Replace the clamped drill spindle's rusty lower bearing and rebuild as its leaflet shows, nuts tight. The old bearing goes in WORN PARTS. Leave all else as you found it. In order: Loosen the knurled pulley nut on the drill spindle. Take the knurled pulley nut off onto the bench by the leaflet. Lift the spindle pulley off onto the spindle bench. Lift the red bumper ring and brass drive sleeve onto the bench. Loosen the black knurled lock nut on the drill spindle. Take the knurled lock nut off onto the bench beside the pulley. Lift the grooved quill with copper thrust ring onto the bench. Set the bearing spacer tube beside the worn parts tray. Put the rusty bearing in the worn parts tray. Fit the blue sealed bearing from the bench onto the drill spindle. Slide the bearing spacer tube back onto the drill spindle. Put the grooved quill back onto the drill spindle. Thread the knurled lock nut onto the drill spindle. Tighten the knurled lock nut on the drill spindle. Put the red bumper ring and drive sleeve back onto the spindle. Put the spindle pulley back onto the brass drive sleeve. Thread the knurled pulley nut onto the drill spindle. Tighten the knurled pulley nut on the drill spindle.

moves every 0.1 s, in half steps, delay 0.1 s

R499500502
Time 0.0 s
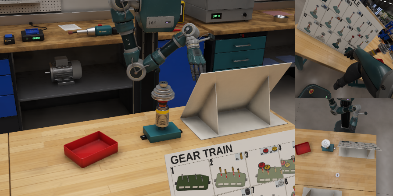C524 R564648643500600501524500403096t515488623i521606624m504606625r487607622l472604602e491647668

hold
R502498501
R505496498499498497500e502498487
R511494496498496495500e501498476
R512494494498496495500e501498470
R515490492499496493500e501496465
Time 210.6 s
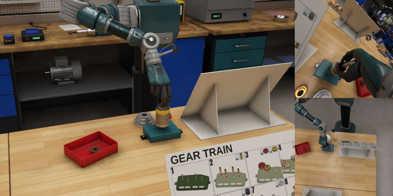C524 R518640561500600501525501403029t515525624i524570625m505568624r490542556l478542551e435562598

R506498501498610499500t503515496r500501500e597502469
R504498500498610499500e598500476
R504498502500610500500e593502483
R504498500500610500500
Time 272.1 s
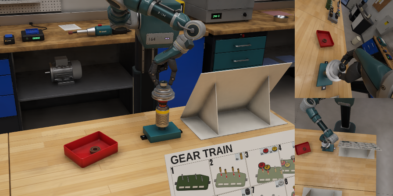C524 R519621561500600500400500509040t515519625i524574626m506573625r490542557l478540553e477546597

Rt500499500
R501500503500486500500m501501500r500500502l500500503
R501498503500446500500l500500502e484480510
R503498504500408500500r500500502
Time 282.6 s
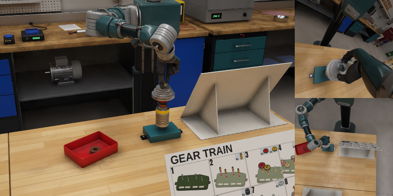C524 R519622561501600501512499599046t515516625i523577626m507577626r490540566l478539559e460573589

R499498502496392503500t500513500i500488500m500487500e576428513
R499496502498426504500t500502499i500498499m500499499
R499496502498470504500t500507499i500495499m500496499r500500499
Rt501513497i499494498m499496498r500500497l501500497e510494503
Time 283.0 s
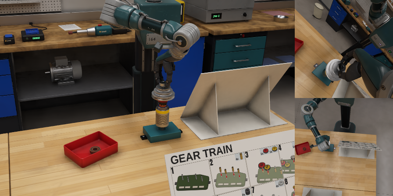C524 R520622561501600501444500583029t515524625i523568626m507567626r490540566l478539559e473562590

Rt501519495i499490498m499491497
Rr500500497
R500500504499504502500t503518495i499490498m500493498r500500497l501501498
R500500504497536501500t503523493i499487497m500491497l501501498
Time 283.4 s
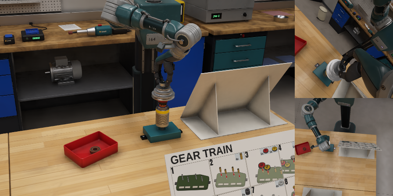C524 R519622561500600501441500581025t514526624i523567625m506566624r491540563l479539556e474561590

R501498503498578499500t503524492r500500497l500500498e471512495
R501498503501600498500t504526492i498487496m500491497r499500497l500500498
R501500503501604498500l500500498e439504502
R501500503500606500500
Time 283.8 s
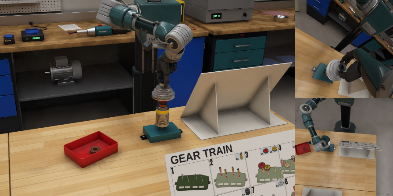C524 R519622561500600500486500599024t513527624i524566625m506565624r490540559l479540554e468563590

R501498503500606500500i498487496r500501498l500501498e406516510
R501498503499606497500e395524516
R501498503499606497500
R500498504498606499500e407488537
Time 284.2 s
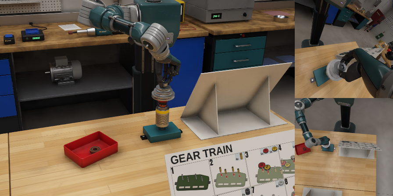C524 R519622561499600500560500580024t513527624i524566625m506565624r490541557l478541552e448564593

R500498504498606499500t506525492r500502499l500501499
R500498504499604497500e433460545
R500498504499598497500
R502498505498590499500e482428542
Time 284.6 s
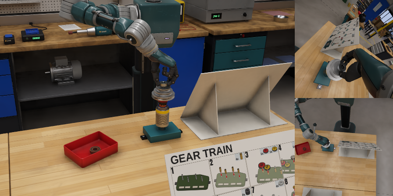C524 R519622561499600500599501513024t513527624i524566625m506565625r490542556l478542551e431559601

R504498506498580499500
R504498506498574499500t506524492e543394541
R504496506498566499500e556400536
R502496505498554499500e541438525
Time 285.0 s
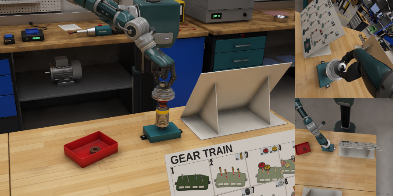C524 R519622561500600501588500453024t514527624i524566625m506565625r490543556l478542550e433540610

R502498505500548500500e526472510
R502498505500546500500e522484504
R504496506498552499500e515494496
R504498506497566501500e511514483
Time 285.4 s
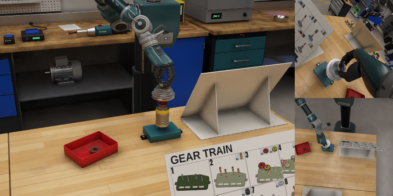C524 R519622561500600501564501423024t514527624i524566625m506565625r490543556l478542550e440531613

R505498504498578499500e514532467
R505498504498590499500e525546454
R505498503500600500500e543550448
R505498503500604500500
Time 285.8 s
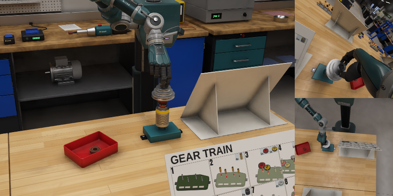C524 R518622561500600500512500401024t515527624i524567625m506565625r490543556l478542550e444536607

R505498503500604500500
R505498503500606500500t507524492
R503498504500606500500
R503498504499574502500t513522493m499489496e561508489
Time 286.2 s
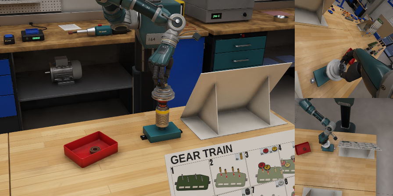C524 R519622561501600501439501421023t510528624i525566625m507567625r490543556l478542550e461540600

R503498504499532502500
R503498504t516521494m499490496
hold
Rt513519494i497488496m500491496
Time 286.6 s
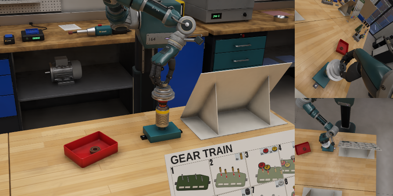C524 R519622561500600500416500445023t510528624i525566625m506566625r490543556l478542550e468541599

Rt505509498i498495499m500496499
Rt498500500i500501500m501500500
Rt498499500m500501500
Rt499499500i500501500m500501500
Rt500498500i500502500m500502500
Rt500496500i500504500m500504500
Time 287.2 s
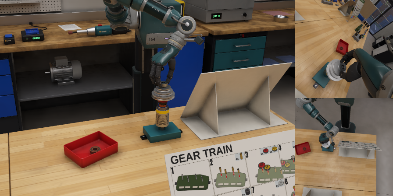C524 R519622561500600500416500446028t510526624i525568626m506569625r490543556l478542550e468541599

Rt503493500i499507500m500508500r500500503l500498504
Rt504494500i499505500m500505500r500499504l500499503
Rt504497500m500502500r500498507l501498506
Rr500499504l500499502
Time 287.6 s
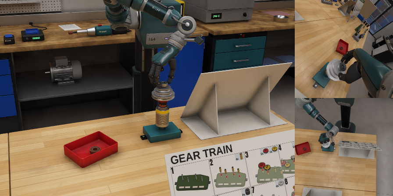C524 R519622561500600500416500446041t513519624i524574626m506575625r490542559l478540553e468541599

Ri499500500r499501503l501498503
Rr500500502l501499503
Rr500500502
hold
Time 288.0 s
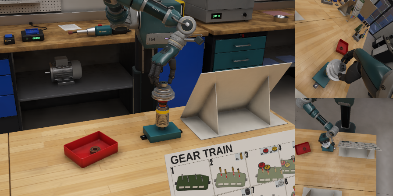C524 R519622561500600500416500446040t514519624i524574626m506575625r490542564l479538558e468541599

Rr500499501
Rr500499501l500501501
hold
Rr500499501
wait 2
R500500500
Rt501502501i500497500m500497500
R499498502t501508501i500491500m500491500
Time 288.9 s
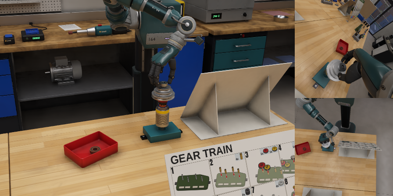C524 R519622561500600500416500446040t514519624i523574626m506574625r490540566l479539560e468541599

R501498503t501512500i500487500m500488500
Rt500507500i500494500m500495500
Rt501510497i500497498m500498498r500501499l500500499
Rt502523492i499491496m499492495r500500497l500500497
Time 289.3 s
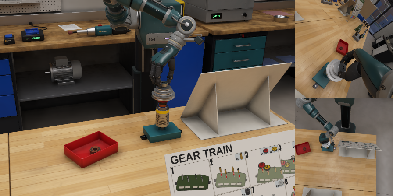C524 R519622561500600500416500446027t515524625i524566626m506566626r490540566l479539560e468541599

Rt504536485i498484494m499485493
Rt504535485i497483494m499484493r500500497
R499498502500504500500t504536485i497482494m500483493r500500497l501501498
R499498502500522500500r500500497l501501498
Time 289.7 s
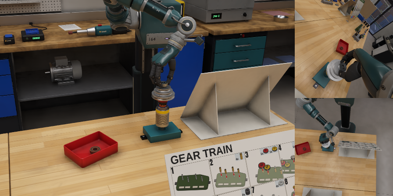C524 R519622561500600500416500446024t515528624i524566625m506566624r490540563l479539557e468541599

R499498502500540500500r500500497l501501498
R500498500500548500500r500500497l500500498
R500498500500548500500t508536484l500500498
R499498502500546500500
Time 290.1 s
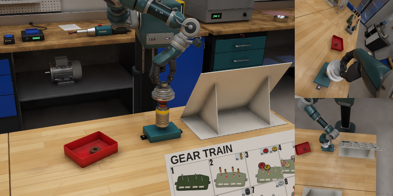C524 R519622560500600500404500472023t508527624i524564625m507567625r490540559l479540554e472543598

R499498502500542500500t515536485m498481492r500501498l500501498e522512495
R499498502500540500500
R498498504500536500500t520536485i497486495
R499498502500524500500t520537484r499501499l500501499
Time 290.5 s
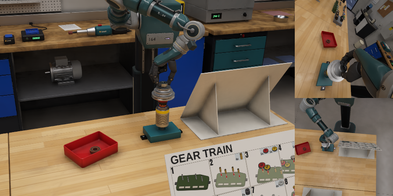C524 R519622560500600500400500502022t505528623i524562624m507567625r491541557l479541552e476546597

hold
hold
Rt497528488i498486495m499477490r500502499
Rt495512494i498489496m499485493r500501500
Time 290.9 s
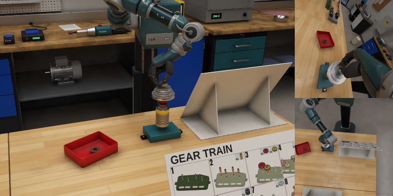C524 R517622559499600500400499510000t527551616i522556623m506560623r490542556l478542551e477547596

Rt494502500i499496499m499494497r500500501l501499501
Rt490481506i500510502m499507501r500498506l501499503
Rt488467508i502519502m500516502l501498507
Rt487462508i502518501m500517501
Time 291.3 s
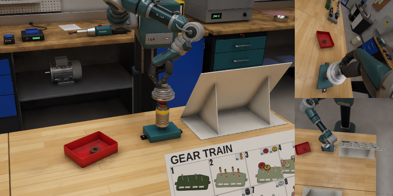C524 R517622559499600500401499510000t527552616i522561624m506562624r490541559l479541553e477547596

Rt484457507m500513501r500500502l500499504
Rt482456505i500504500m500505500r500500502l500499503
Rt483469499r500500502l500500501
R499496502t499499500m500499500r500500502l500500501
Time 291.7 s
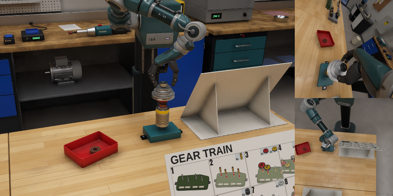C524 R519622560499600500400499509055t511507624i524577625m506578625r490540563l479539559e478547596

R495480502500498500500t505512501r500500502
R497460505500494500500t507504501i500511500m500510500r500500502
R498450513500484500500t504496500i500513500m500512500
R498452519500474500500m500511500
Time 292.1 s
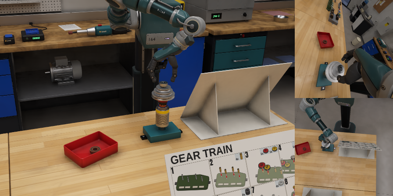C524 R518616560500600500400500506057t514510624i524582625m506582625r490540566l478540559e476545597

R494458522500468500500t500497500e477464520
R494464522500466500500i500501500
R494466522499464502500
R494466522499464502500
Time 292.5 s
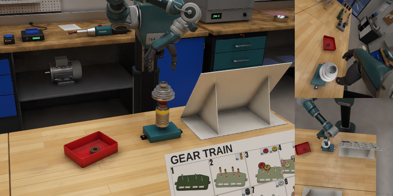C524 R517608564500600500402500481070t515504624i524589625m506589625r490540566l479540559e471537601

R494466522500466500500
R494466522500466500500
R494466522500466500500
R494466522500466500500
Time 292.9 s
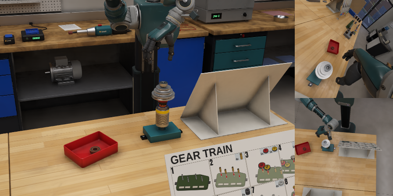C524 R515600569500600500410500456070t515504624i524589625m506589625r490540566l479540559e463532605

R494468522500468500500
R496470518500472500500
R498482513499482502500
hold
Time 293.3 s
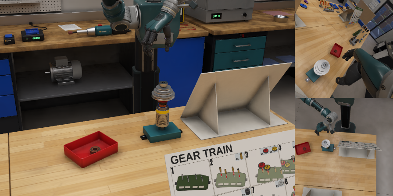C524 R513594572500600500422500437070t515504624i524589625m506589625r490540566l479540559e455529609

hold
hold
hold
hold
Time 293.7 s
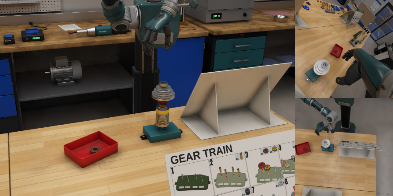C524 R513594572500600500423500436070t515504624i524589625m506589625r490540566l479540559e455529609

hold
hold
hold
hold
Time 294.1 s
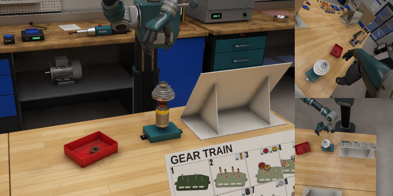C524 R513594572500600500423500436070t515504624i524589625m506589625r490540566l479540559e455529609

hold
hold
hold
hold
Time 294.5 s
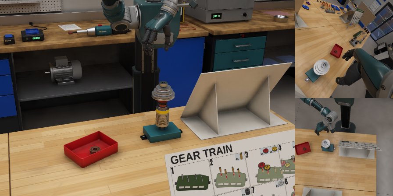C524 R513594572500600500423500436070t515504624i524589625m506589625r490540566l479540559e455529610

done
